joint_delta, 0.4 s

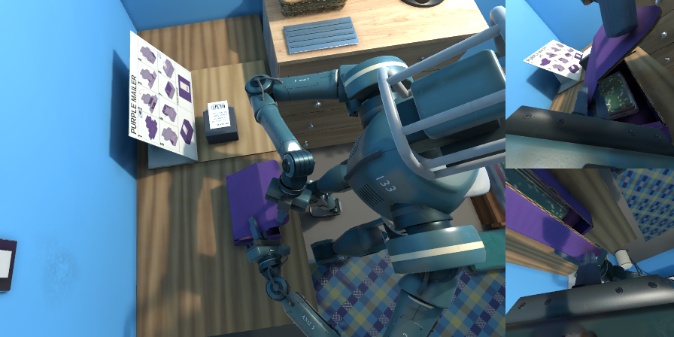R joints 74 19 -73 125 -115 88 41, 344 57 985, 24 41 -88, -86 51 0, 0. L joints 51 55 -79 109 -26 25 -147, 422 44 918, 18 -97 -19, -66 3 -75, 9. Torso joints 378. Base. Camera 407 212 1822, -1 -35 -94, -99 15 -5

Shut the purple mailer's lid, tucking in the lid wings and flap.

R445522449466432436456500 L503499497498503499510492 B500500500
